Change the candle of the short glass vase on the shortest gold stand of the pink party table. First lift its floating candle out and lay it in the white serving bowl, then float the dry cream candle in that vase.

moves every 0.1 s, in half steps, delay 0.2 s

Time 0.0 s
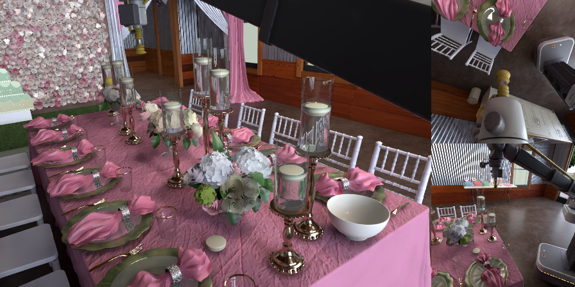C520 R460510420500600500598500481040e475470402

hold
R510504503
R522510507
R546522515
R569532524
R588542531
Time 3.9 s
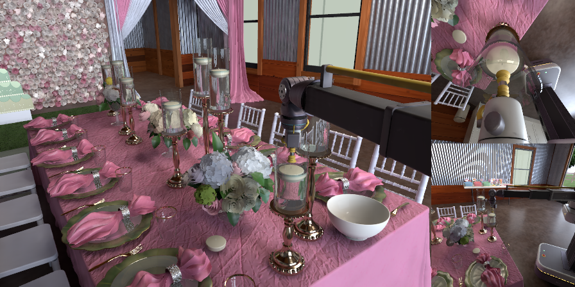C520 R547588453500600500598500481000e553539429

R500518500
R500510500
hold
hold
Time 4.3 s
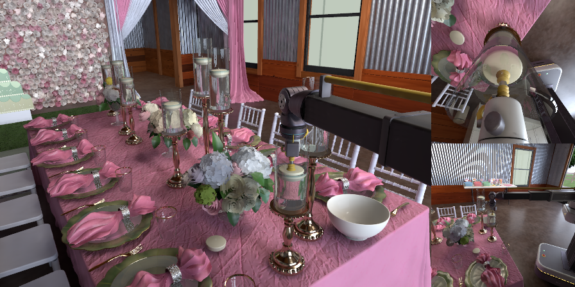C520 R547593453500600500598500481000e553544429

hold
R500488500
R500474500
R500454500
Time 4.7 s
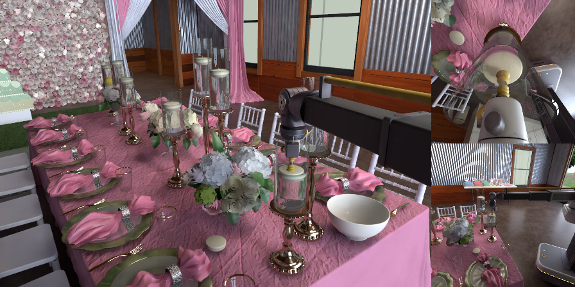C520 R547594453500600500598500481000e553544429

R500438500
R500422500
R500412500
R500408500
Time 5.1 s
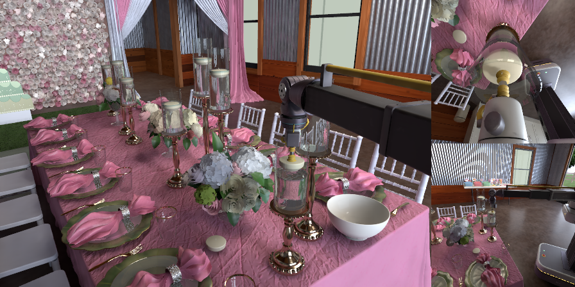C520 R547585453500600500598500481000e553538429

R500412500
R500426500
R500446500
R500470500
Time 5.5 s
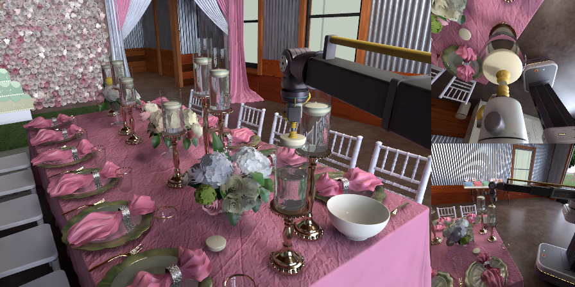C520 R547568453500600500598500481000e553523429

hold
hold
hold
hold
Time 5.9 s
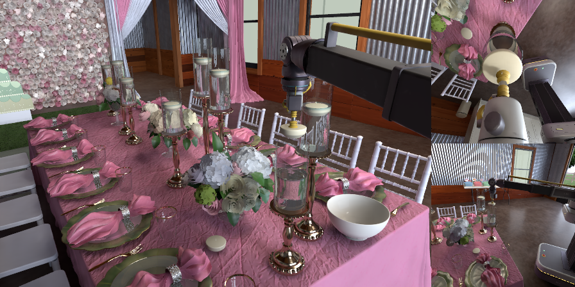C520 R547563453500600500598500481000e553517429

hold
R514494503
R531488510
R559486516
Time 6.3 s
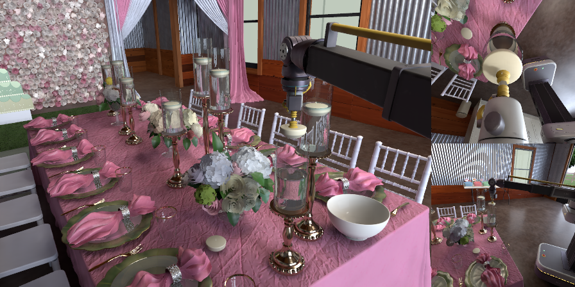C520 R547563453500600500598500481000e553517429

R582490521
R598506523
R607524524
R603546524
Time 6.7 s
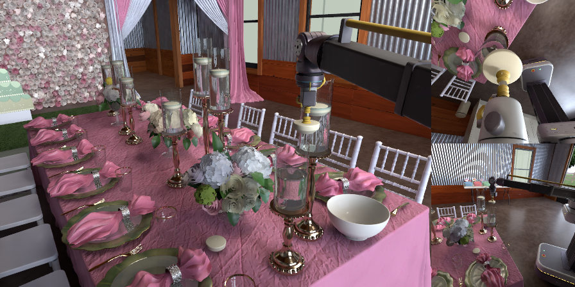C520 R558561456500600500598500481000e561515431

R598562521
R589576522
R581582523
R574586526
